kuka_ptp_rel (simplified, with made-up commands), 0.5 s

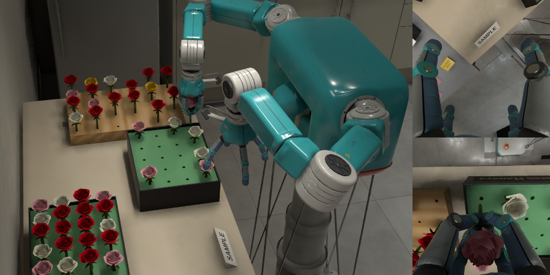R joints 58 69 -61 132 81 -88 32, 335 -258 117, 0 0 -100, 74 67 0, 2, tips 0 -7 122, 6 0 122, 0 8 123, -9 0 123. L joints 86 68 -55 123 -69 101 -13, 349 228 305, 0 0 -100, 0 -100 0, 126, tips 0 73 123, 73 0 123, 0 -73 123, -73 0 123. Torso joints 511. Base. Camera 752 1315 1259, -23 -76 -61, -96 26 3

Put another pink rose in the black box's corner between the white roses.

R: PTP_REL {A1 -2.25, A2 -1.50, A3 -1.84, A4 -0.81, A5 -3.86, A6 1.39, A7 0.10}
R: GRIP(0.0)
R: SET_middle({middle_x 0.0, middle_y 0.1, middle_z -1.0})
R: SET_ring({ring_x 0.2, ring_y 0.0, ring_z -1.0})
